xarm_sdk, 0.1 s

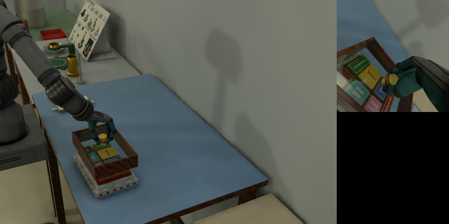R 316 -260 125, 1 -10 -99, 100 6 0, 13, tips 14 25 104, 20 52 105, 5 51 105. Base. Camera 50 -1176 771, 41 76 -50, 89 -45 3
arm.set_servo_cartesian([316.5, -260.2, 124.9, -180.0, 5.7, 93.5])
arm.set_gripper_position(139)
arm.move_thumb(13.6, 25.5, 104.4)
arm.move_index(20.3, 52.1, 105.3)
arm.move_middle(5.5, 50.6, 104.8)
base.move(0.0, 0.0, 0.0)

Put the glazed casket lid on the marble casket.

arm.set_servo_cartesian([316.1, -260.6, 119.8, -180.0, 5.7, 93.5])
arm.set_gripper_position(0)
arm.move_thumb(15.0, 36.6, 101.4)
arm.move_index(19.1, 45.5, 103.5)
arm.move_middle(5.2, 47.6, 103.7)
base.move(0.2, 0.0, 0.0)
